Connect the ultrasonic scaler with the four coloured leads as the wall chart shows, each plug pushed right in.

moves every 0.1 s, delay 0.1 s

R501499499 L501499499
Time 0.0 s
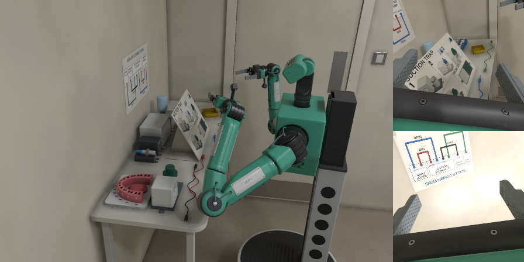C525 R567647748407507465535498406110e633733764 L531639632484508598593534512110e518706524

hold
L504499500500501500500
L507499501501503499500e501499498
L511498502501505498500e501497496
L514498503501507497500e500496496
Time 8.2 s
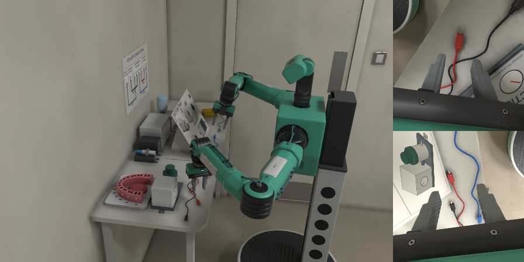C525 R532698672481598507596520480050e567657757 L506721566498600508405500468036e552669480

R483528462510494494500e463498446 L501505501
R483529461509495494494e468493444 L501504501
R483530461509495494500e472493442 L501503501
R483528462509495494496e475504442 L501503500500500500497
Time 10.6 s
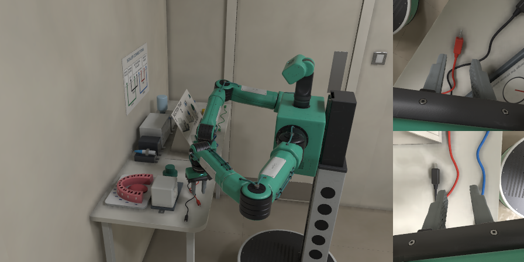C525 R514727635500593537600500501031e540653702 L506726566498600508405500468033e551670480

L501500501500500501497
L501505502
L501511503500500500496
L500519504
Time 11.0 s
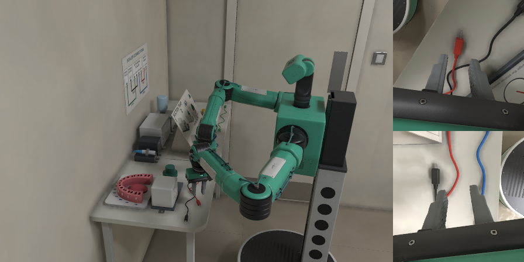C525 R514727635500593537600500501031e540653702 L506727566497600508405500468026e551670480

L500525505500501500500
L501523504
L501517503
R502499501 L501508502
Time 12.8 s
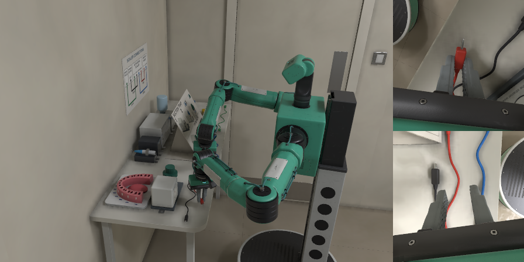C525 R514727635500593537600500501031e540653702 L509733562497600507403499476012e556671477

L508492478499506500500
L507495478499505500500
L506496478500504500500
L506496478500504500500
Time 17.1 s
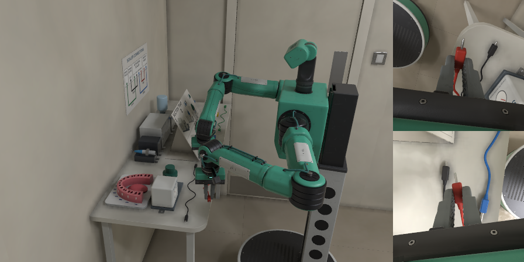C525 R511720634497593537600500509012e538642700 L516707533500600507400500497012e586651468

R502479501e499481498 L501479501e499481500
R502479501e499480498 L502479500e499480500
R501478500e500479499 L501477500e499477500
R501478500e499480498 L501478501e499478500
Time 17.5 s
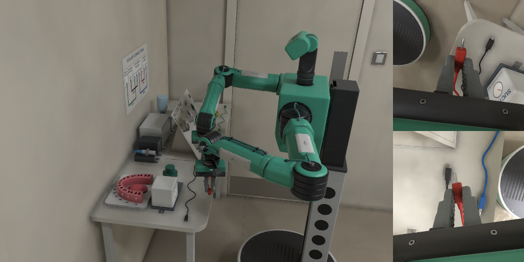C525 R511711634497593537600500509012e538633700 L516698533500600507400500497012e586642468

R501478501e499480498 L501478501e499479500
R501477501e500479499 L501477501e499478500
R501480501e500482499 L502480501e500480500
R502483501e499484498 L502482501e499484500
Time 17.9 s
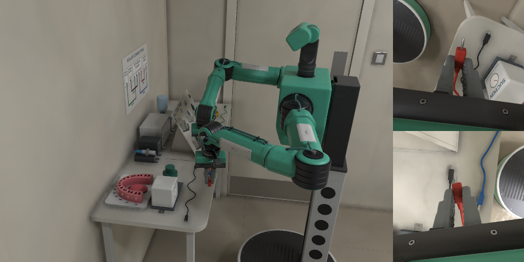C525 R511703634497593537600500509012e538624700 L516690533500600507400500497012e586633468

R502480501e499482498 L501479501e499482500
R501477500e499479498 L501477501e499477500
R501476501e500478499 L502477501e499476500
R502478501e499480498 L501477501e499479500
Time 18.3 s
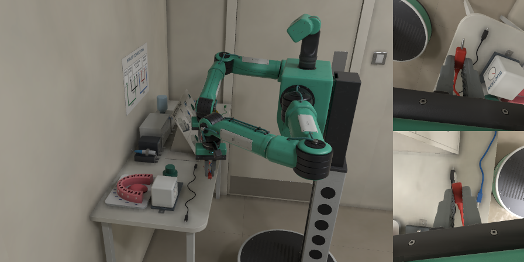C525 R511693634497593537600500509012e538615700 L516680533500600507400500497012e586624468

R502478501e499480498 L501478501e499479500
R501477500e500479498 L501477500e499478500
R501479501e500481498 L502479500e500481500
R502483501e499485498 L502483501e499485500
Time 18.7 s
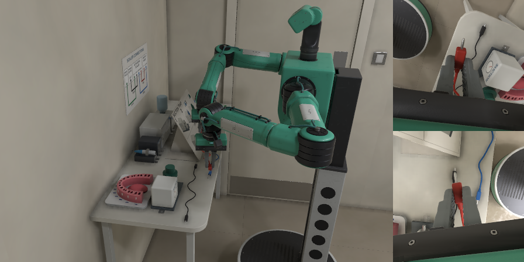C525 R511684634497593537600500509012e538606700 L516671533500600507400500497012e586615468

R502480501e499483499 L501480501e499482500
R501477501e499479498 L501476501e498477500
R501477501e500478499 L501476501e499476500
R502480501e500481498 L502479501e499479500
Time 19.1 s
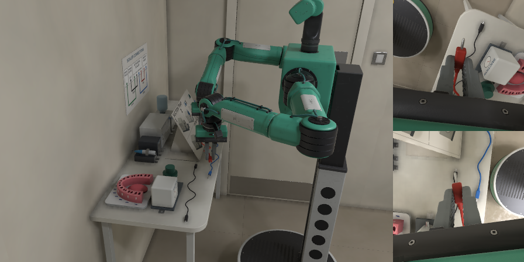C525 R511675634497593537600500509012e538597700 L516662533500600507400500497012e587606468

R502483501e499486497 L502483501e499483500
R501481500e499483498 L501481501e499483500
R501477500e500479498 L501477501e498478500
R501478501e500480499 L502479501e499480500
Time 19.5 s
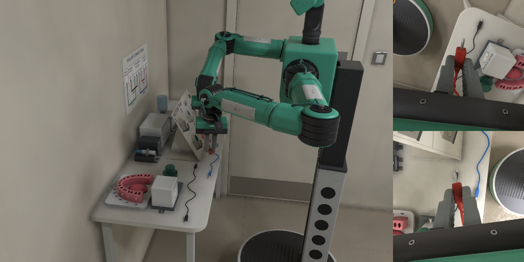C525 R511667634497593537600500509012e538589700 L516654533500600507400500497012e587598468

R502482501e499483498 L502482501e499482500
R502485501e499484498 L501484501e499480500
R502489501e499490498 L501488501e500484501
R501493501e500494499 L501492501e498492499
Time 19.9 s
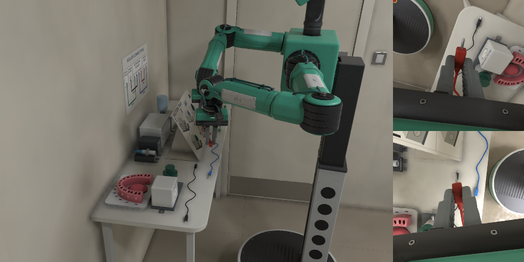C525 R511660634497593537600500509012e538581699 L516647533500600507400500497012e586589468

hold
hold
hold
hold
R502498501 B502498500
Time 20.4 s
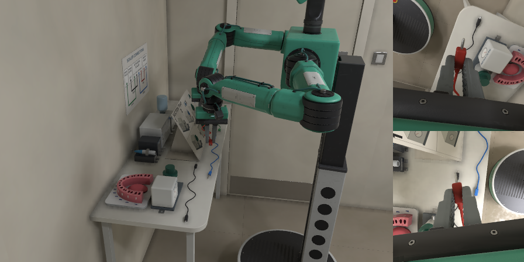C525 R511659634497593537600500509012e538579700 L516646533500600507400500497012e586587468

B507494502
B515487504
L500498503500500500500 B523480505
B531474506
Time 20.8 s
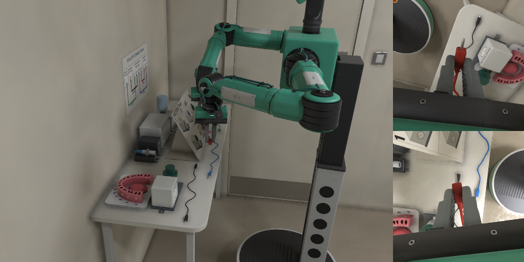C525 R510658636496593538600500510012e536579703 L515646535499600508400500496012e585587471

B537469508
B542464509
B546460510
B549458511
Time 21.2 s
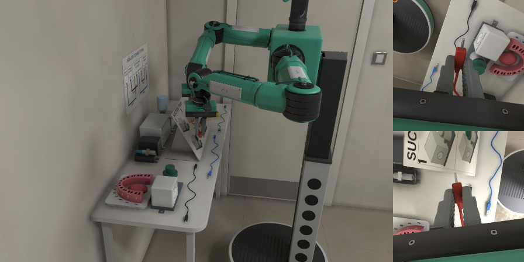C525 R499659650496593537599500511012e523579718 L506645548500600507400500494012e577587487

L502499501 B551457511
B552456511
B550457511
B547459510
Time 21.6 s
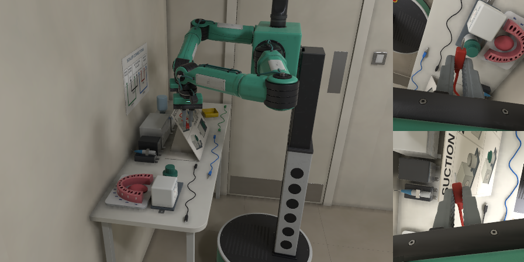C525 R483659669495593537599500515012e504579738 L494645568499600508400500491012e566587510

B544462509
B539467508
B533472507
B527477506
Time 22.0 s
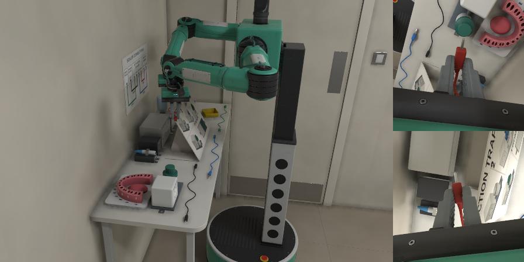C525 R468659687494593537598500518012e487579755 L481645586499600507401500488012e557587529

B519484504
B511491502
hold
hold
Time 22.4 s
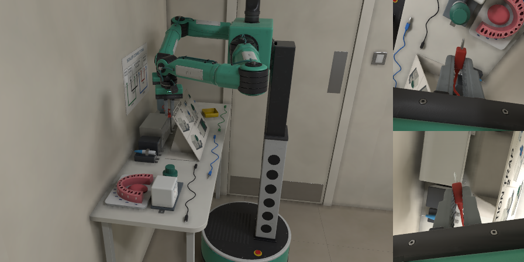C525 R459659696493593537598500519012e479579763 L474646595499600507401500486012e552587538

hold
hold
hold
hold
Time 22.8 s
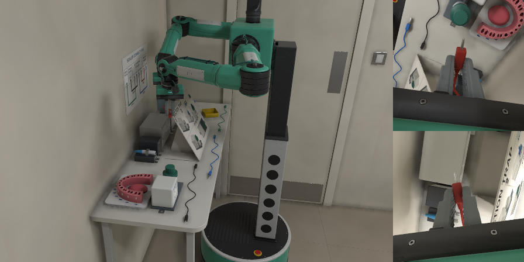C525 R460658695493593537598500519012e479579763 L475646594499600508401500486012e551587538

hold
hold
hold
hold
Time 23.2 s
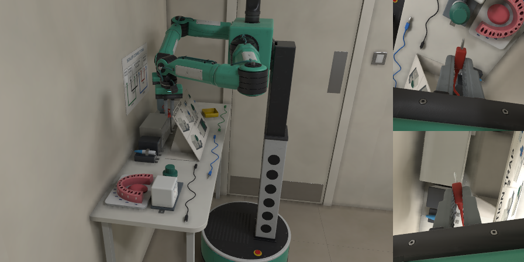C525 R459659696493593537598500519012e479579763 L474646595499600507401500487012e551587538

hold
hold
R501500507500499500500 L499500508500503500500
R503499513500497501500 L498501516500506500500
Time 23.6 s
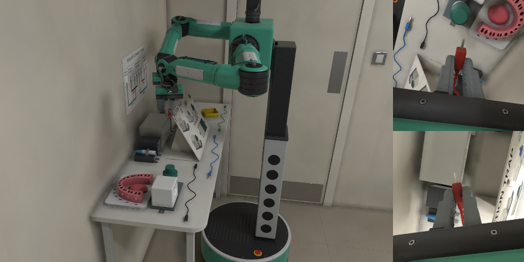C525 R459659695493593537598500519012e479579763 L474646595499600507401500486012e551587538

R503499521499494501500 L495502527500510500500
R504499529499492501500 L493503536500514500500
R505500537499490502500 L491504543500516501500
R505500541499489502500 L490504546500518501500
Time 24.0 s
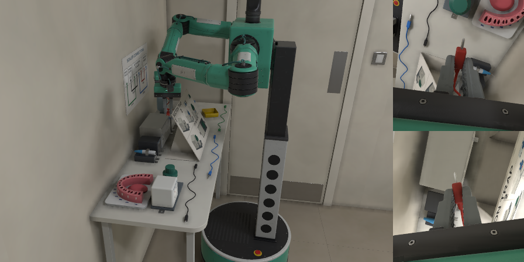C525 R460659702490593536597501526012e480577772 L472647603500600508400500498012e540588539

R506500542499489502500 L490505547500519500500
R506500543499488502500 L490505547500518500500
R506500543499488502500 L490505547500518501500
R506500543499488502500 L490505547500518501500e447504524
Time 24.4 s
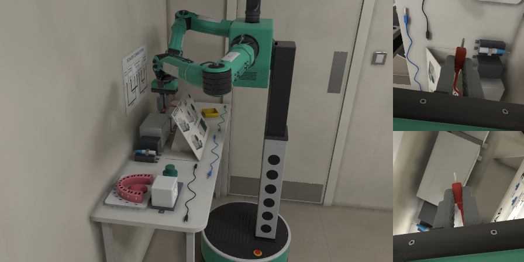C525 R462659721479593530590506543012e485574791 L467650625502600507404500528012e518590544

R506500543499488502500 L490505547500518500500e448502527
R506500543499488502500 L491505547500519500500
R506502542499488503500 L492508545500519500500
R507504542498488503500 L493510544501518500500
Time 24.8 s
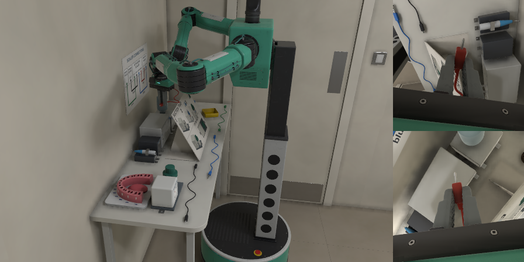C525 R465660739471593524580510559012e494571811 L463653645504600506416500554012e496592556

R507508540497487503500e534503546 L494512543501518500500
R506513538495487504500e538507545 L495513542501518500500
R506518534494487504500 L497516541500518499500
R506521530494487504500 L498518540500518499500
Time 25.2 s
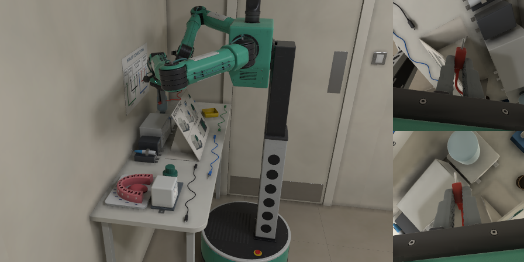C525 R467663756462592513567517573012e510573831 L460658664506600506433500575012e480596571

R506524526493488504500 L499520538501518499500
R506527523492488504500e543532533 L500522536501518498500e477510536
R506529521492488504500e546535530 L501524535501519498500e479512538
R506529521492488505500e545532525 L502525534502518498500e483515536
